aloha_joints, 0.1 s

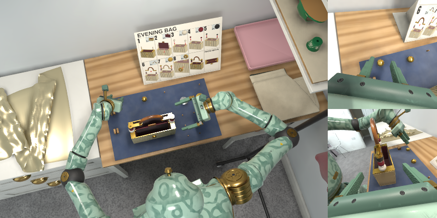R joints 53 75 -50 115 -59 56 -84, 456 -200 162, 15 91 -39, 99 -17 0, 110. L joints 80 19 -66 75 -143 74 -6, 683 40 92, 48 -37 -79, -60 -80 1, 45. Torso joints 248. Base. Camera 148 23 1386, 29 -13 -95, -40 -92 0
[1.389, 0.334, -1.154, 1.317, -2.504, 1.293, -0.112, 0.41, 0.922, 1.302, -0.864, 2.013, -1.028, 0.970, -1.470, 1.00, 0.248, 0.000, 0.000, 0.000]

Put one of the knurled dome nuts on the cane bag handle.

[1.363, 0.294, -1.154, 1.247, -2.511, 1.236, -0.119, 0.41, 0.818, 1.264, -0.904, 1.945, -0.926, 0.917, -1.672, 1.00, 0.248, 0.000, 0.000, 0.000]
